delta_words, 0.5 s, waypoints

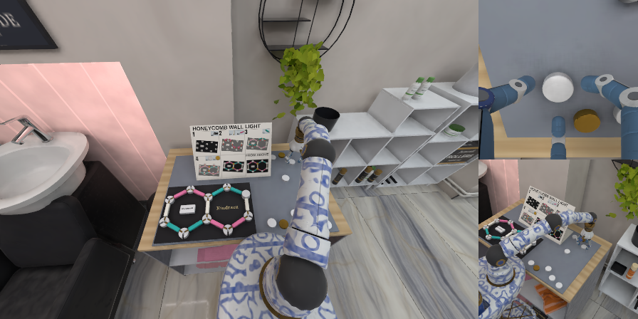R 323 704 658, 0 100 1, -90 -1 43, 59, tips 0 -38 147, 33 19 146, -32 19 146. Base. Head -4 47. Camera 748, 0 73 68, 100 0 0

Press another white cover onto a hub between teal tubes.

R right 1 down 12 tipaway 0 close 7t500505499i495497499m505497500 B500500500 E499500
